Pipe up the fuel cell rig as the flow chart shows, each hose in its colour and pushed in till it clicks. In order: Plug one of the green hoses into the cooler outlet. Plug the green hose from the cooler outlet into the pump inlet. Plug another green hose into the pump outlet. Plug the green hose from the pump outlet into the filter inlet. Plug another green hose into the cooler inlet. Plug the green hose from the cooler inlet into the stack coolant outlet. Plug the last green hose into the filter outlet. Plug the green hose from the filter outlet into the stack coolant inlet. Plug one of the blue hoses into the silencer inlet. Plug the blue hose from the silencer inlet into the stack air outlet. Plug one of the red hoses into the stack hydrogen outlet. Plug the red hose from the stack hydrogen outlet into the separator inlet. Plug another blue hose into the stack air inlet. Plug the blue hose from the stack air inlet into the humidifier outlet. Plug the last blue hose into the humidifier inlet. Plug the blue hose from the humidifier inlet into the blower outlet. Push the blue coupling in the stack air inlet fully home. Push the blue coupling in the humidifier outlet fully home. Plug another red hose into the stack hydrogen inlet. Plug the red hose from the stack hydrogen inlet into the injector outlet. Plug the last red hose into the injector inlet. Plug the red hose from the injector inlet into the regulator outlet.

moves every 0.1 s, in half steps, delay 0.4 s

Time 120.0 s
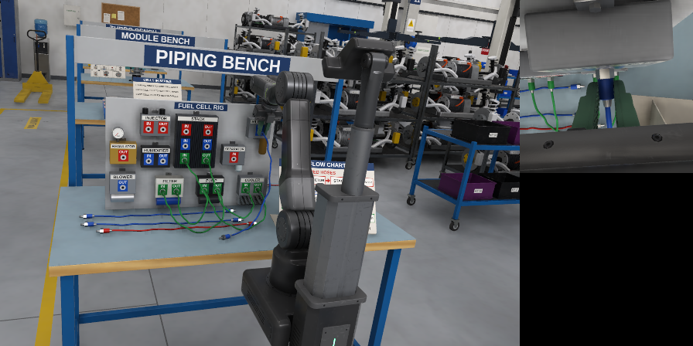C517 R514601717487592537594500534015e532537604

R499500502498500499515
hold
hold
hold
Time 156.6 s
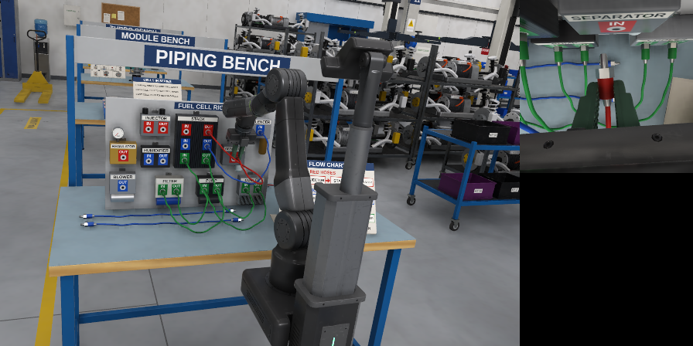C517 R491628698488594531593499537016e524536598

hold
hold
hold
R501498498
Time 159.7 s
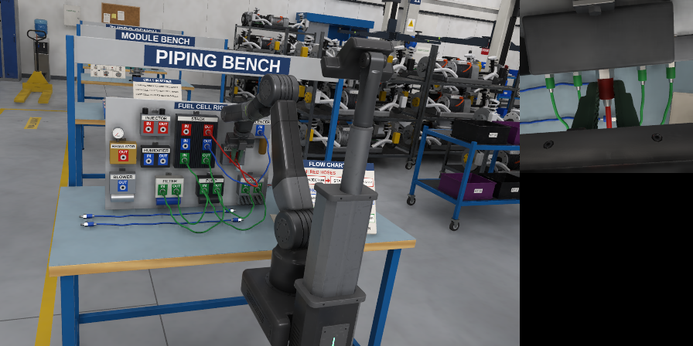C517 R489631708489594532594500533016e520541607

hold
hold
hold
hold
hold
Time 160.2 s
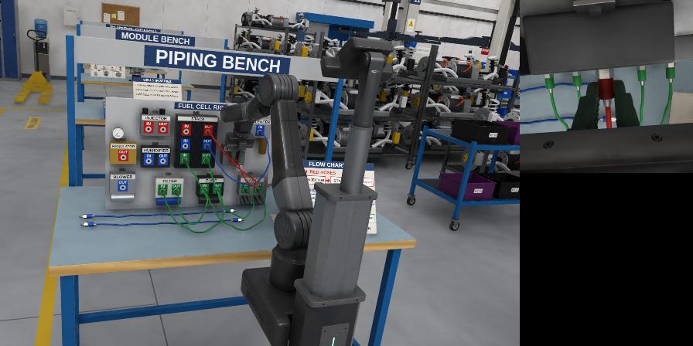C517 R489631708489594532594499533017e520541607

hold
R509468490500498500500
R519438485499496502503
R540418491499490502500
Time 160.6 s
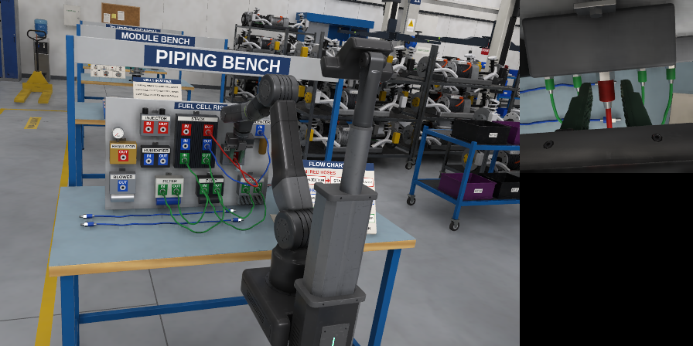C517 R489631708489594532594499533031e520541607

R554414499497484503500
R540406497497476503500
R510402486499472502500
R467412470500472500500
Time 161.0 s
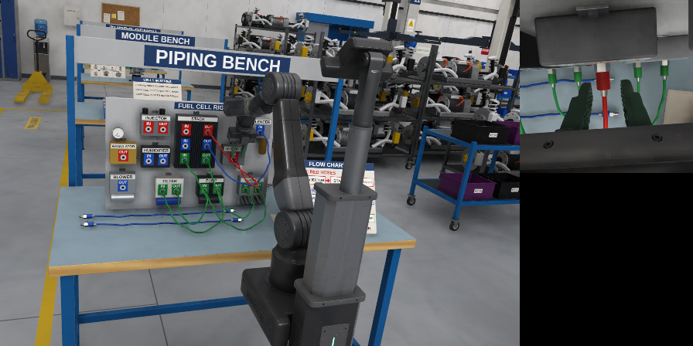C517 R493621706487594531593500537031e524538603

R433428458500476500500
R412446452501478498500
R406458450501478498500
R402474449502478501500
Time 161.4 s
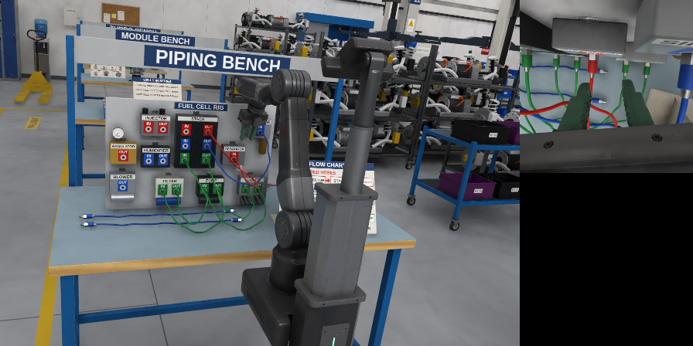C517 R495601704480594527584502553034e528535598

R400488448502478501500
R399502446502476501500
R399514446502476501500
R402528449501476502500
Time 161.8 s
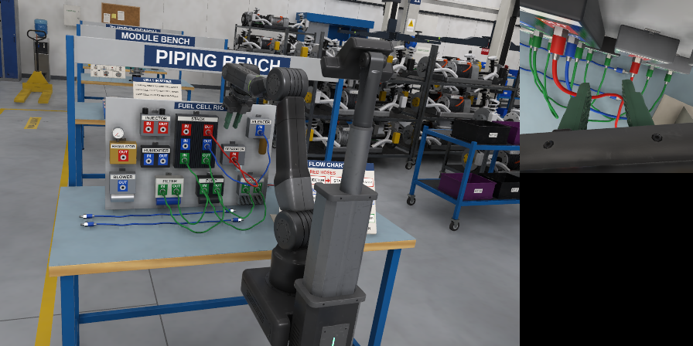C517 R476592694477594524575501567034e524535593

R406536450499476502500
R410544451499476502500
R412552452501476502500
R414558452501476502500
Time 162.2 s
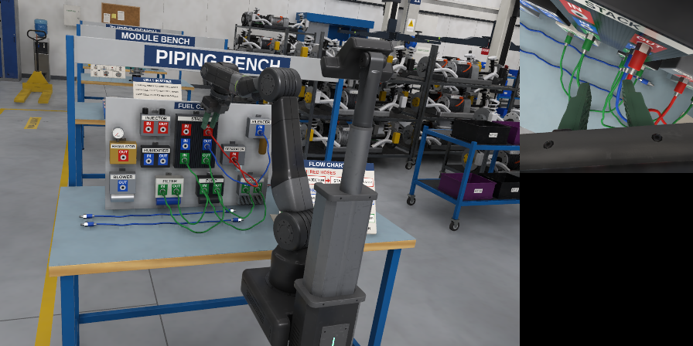C517 R454595683473594522562500578034e518535591

R417560455501478502500
R419564456501478502500
R421566456501478502500
R423566457499478502500
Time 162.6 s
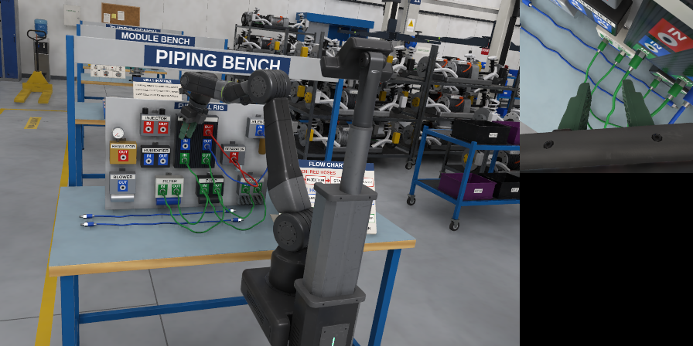C517 R434606673469594517547500588034e510538591

R425568457499478504500
R425570457501478504500
R425572457501478502500
R426570460501478502500
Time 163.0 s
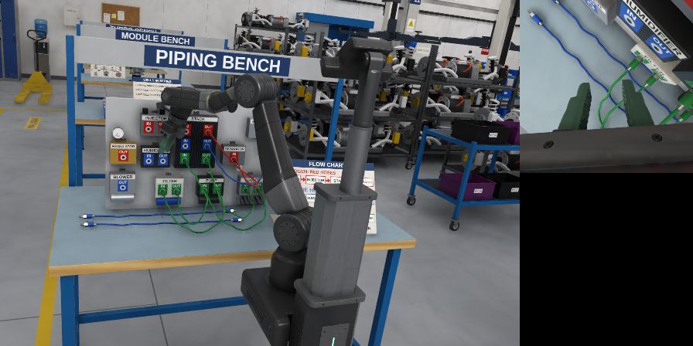C517 R417621664466593512532500595034e500543592

R426572460499478504500
R427572458499478504500
R428572460501478502500
R427572458501478502500
